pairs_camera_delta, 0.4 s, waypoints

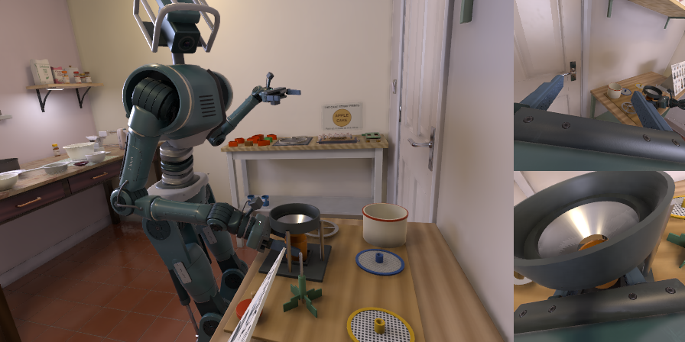R 100 193 777, 94 34 -4, -14 28 -95, 56. L 135 -328 1288, 59 23 -78, -80 34 -50, 110. Base. Camera 454, -9 -96 -27

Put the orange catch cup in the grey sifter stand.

R: grip=+17 | base forward=+0 left=+0 turn_left=+0.0
